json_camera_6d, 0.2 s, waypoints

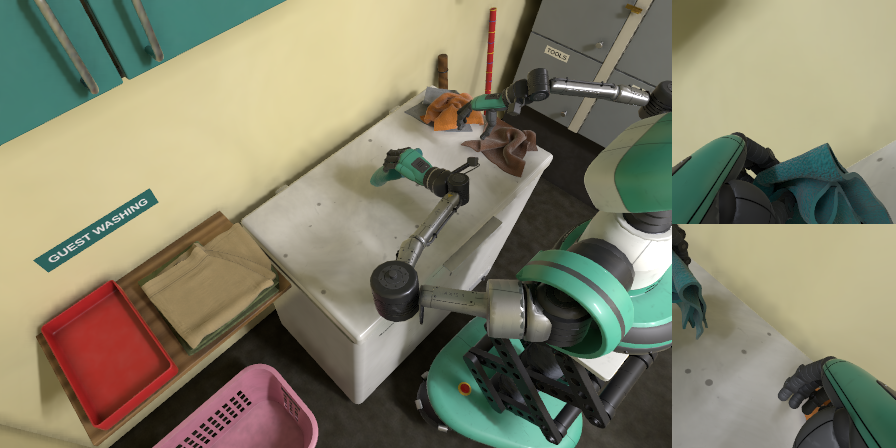R 401 -275 1264, -9 61 79, -83 -48 28, 55, tips 15 12 124, 21 82 125, 4 82 125, -13 82 121, -28 84 109. L 174 -160 1201, -36 7 93, 60 78 17, 5, tips 16 -48 119, 19 -68 126, 4 -68 125, -13 -63 122, -28 -63 109. Base. Camera 1906, -4 -56 -83
{"right": {"position": [0.401, -0.275, 1.264], "rotation": [-0.550, 0.627, -0.552, -0.830, -0.483, 0.278], "gripper": 0.055, "thumb": [0.015, 0.012, 0.124], "index": [0.021, 0.082, 0.125], "middle": [0.004, 0.082, 0.125], "ring": [-0.013, 0.082, 0.121], "little": [-0.028, 0.084, 0.109]}, "left": {"position": [0.174, -0.160, 1.201], "rotation": [0.715, -0.622, 0.319, 0.601, 0.780, 0.172], "gripper": 0.005, "thumb": [0.016, -0.048, 0.119], "index": [0.019, -0.068, 0.126], "middle": [0.004, -0.068, 0.125], "ring": [-0.013, -0.063, 0.122], "little": [-0.028, -0.063, 0.109]}, "base": [0.000, 0.000, 0.000]}

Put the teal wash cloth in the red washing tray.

{"right": {"position": [0.401, -0.275, 1.264], "rotation": [-0.550, 0.627, -0.552, -0.830, -0.484, 0.278], "gripper": 0.055, "thumb": [0.015, 0.012, 0.124], "index": [0.021, 0.082, 0.125], "middle": [0.004, 0.082, 0.125], "ring": [-0.013, 0.083, 0.121], "little": [-0.028, 0.083, 0.109]}, "left": {"position": [0.138, -0.143, 1.183], "rotation": [0.707, -0.628, 0.325, 0.604, 0.775, 0.185], "gripper": 0.000, "thumb": [0.021, -0.074, 0.103], "index": [0.020, -0.041, 0.116], "middle": [0.004, -0.057, 0.121], "ring": [-0.013, -0.061, 0.121], "little": [-0.028, -0.063, 0.109]}, "base": [0.000, 0.000, 0.000]}
